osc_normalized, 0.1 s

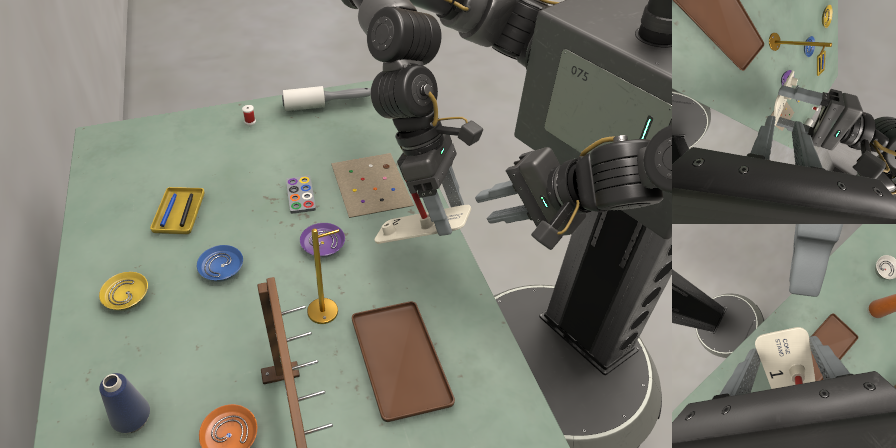R 438 -20 1018, -12 45 -88, 81 56 18, 69. L 422 46 1077, 23 -71 -66, 16 -64 75, 25. Base. Camera 945 485 1713, -36 -61 -71, -84 55 -5

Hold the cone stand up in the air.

[0.022, 0.027, 0.051, 0.036, 0.037, -0.042, -0.08, 0.017, 0.007, 0.002, -0.034, -0.002, 0.004, 0.54, 0.000, 0.000, 0.000]
